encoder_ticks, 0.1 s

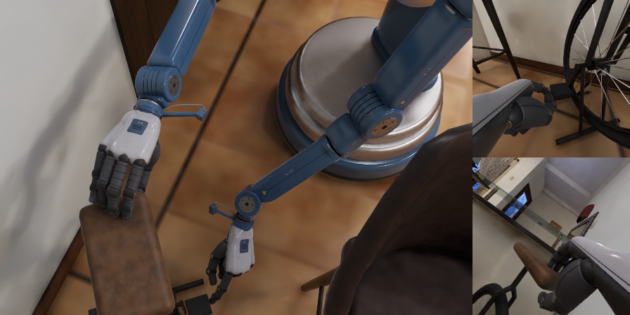R joints 53 -1 -60 59 61 -7 -18, 915 310 698, 48 57 -67, 42 52 74, 65, tips 21 23 176, 29 108 178, 6 110 178, -18 106 173, -39 128 155. L joints 19 4 -6 37 -57 -35 144, 777 387 164, 59 -10 -80, -12 -99 4, 0, tips 46 -111 134, 40 -158 172, 8 -57 91, -14 -53 84, -31 -53 77. Torso joints 155. Camera 890 751 1708, -20 -40 -89, -91 41 2
2648,2039,1368,2719,2737,1966,1842,65,21,23,176,29,108,178,6,110,178,-18,106,173,-39,128,155,2270,2096,1984,2472,1397,1647,3691,0,46,-111,134,40,-158,172,8,-57,91,-14,-53,84,-31,-53,77,155

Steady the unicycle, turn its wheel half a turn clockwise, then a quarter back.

2644,2033,1384,2717,2721,1948,1846,50,25,40,174,30,101,177,6,105,177,-18,106,173,-39,128,154,2256,2087,1976,2499,1395,1644,3676,0,46,-111,134,44,-152,174,8,-57,90,-14,-53,84,-31,-53,77,155
